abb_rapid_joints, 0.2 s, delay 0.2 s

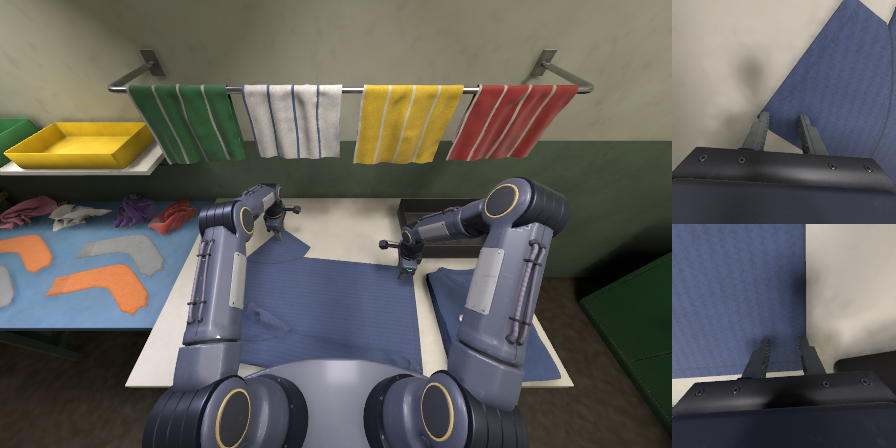R joints 9 52 1 97 -39 34 -59, 487 -239 816, 0 0 -100, 99 -11 0, 37. L joints 1 76 -10 42 -11 60 -95, 665 229 817, 1 0 -100, -99 11 -1, 38. Torso joints 568. Base. Head 0 49. Camera 53 0 1579, 66 0 -75, 0 -100 0
T_ROB_R: MoveAbsJ [9.4,52.4,1.3,96.5,-39.0,34.1,-59.2], vmax, fine, tool0;
T_ROB_R: g_MoveTo 37.2;
T_ROB_L: MoveAbsJ [1.4,76.1,-10.4,42.2,-11.4,60.4,-94.6], vmax, fine, tool0;
T_ROB_L: g_MoveTo 38.4;
Set_torso [568.4];
Set_base [0.0,0.0,0.0];
Set_head [-0.1,48.8];

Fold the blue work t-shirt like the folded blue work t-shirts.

T_ROB_R: MoveAbsJ [9.5,53.0,1.2,96.3,-39.2,33.8,-59.2], vmax, fine, tool0;
T_ROB_L: MoveAbsJ [1.6,76.9,-10.4,41.6,-11.4,60.2,-94.6], vmax, fine, tool0;
Set_base [-0.1,0.0,0.0];
Set_head [0.1,48.7];
